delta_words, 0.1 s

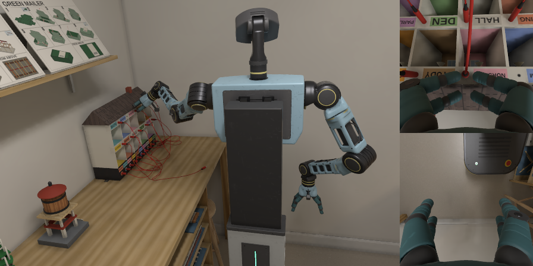R 445 952 1322, 0 100 0, -96 0 27, 112, tips 19 -66 131, 19 66 131, -19 66 131, -19 -66 131. L -422 522 1803, -79 56 26, -31 0 -95, 16, tips 19 17 109, 19 -16 109, -19 -15 108, -19 14 108. Base. Camera 1681, -3 36 93, 100 8 0

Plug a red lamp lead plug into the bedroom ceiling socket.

R right 0r500500500 L right 0 tipaway 0 open 3t500502500i500498500m500498501r500503501 B500500500
